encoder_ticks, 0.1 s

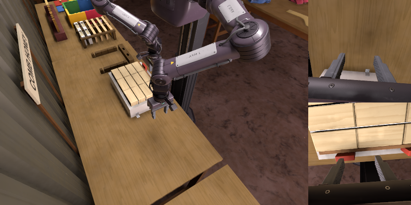R joints 68 1 -116 109 -72 -29 25, 204 31 170, 0 0 -100, -11 -99 0, 61. L joints 87 66 -122 112 -58 -14 35, 367 313 196, 0 0 -100, 99 -11 0, 57. Torso joints 930. Base. Camera 683 703 908, -37 -51 -78, -82 58 1
2827,2054,726,3287,1232,1719,2333,61,3037,2804,663,3317,1392,1894,2451,57,930,0,0,2048

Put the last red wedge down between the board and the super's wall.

2861,2156,708,3372,1254,1708,2302,68,3036,2804,662,3317,1393,1893,2451,57,931,0,0,2048
